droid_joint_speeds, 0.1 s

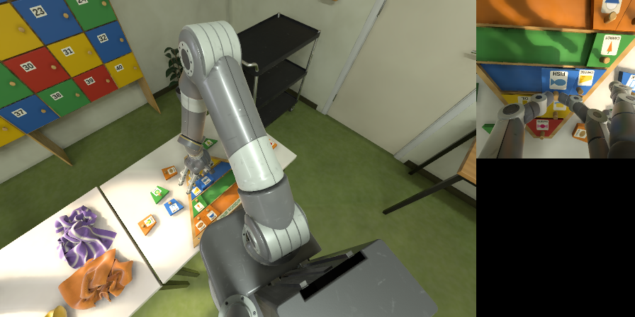R joints 1 45 12 122 -34 18 -75, 484 78 74, 0 1 -100, -29 96 1, 6, tips 0 -15 175, 30 104 172, 0 14 177, -30 105 172. Torso joints 841. Base. Camera 1 125 945, 47 -24 -85, -45 -89 0

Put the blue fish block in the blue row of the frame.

[-0.06, 0.12, -0.07, -0.04, -0.01, -0.10, 0.06, 1.00, 0.000, 0.000, 0.000, 0.000, 0.000, 0.000, 0.000, 0.000, 0.000, 0.000, -0.009, 0.003, 0.001, 0.000, 0.000, 0.00]
